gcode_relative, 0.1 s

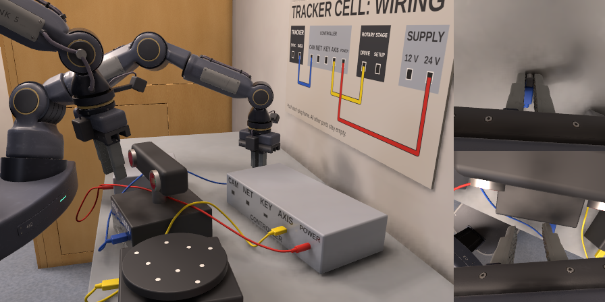R 394 -116 158, 11 13 -99, 77 -64 0, 34. L 656 276 16, 0 0 -100, 83 -55 0, 11. Base. Camera 680 -778 415, -10 95 -30, 99 11 0

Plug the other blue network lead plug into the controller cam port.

T1 G91 G1 X4.9 Y6.5 Z17.3 A0.9 B1.2 C-1.0 S33.9
T2 G91 G1 X-2.9 Y-3.7 Z11.6 A-1.1 B-1.6 C-1.5 S0.0
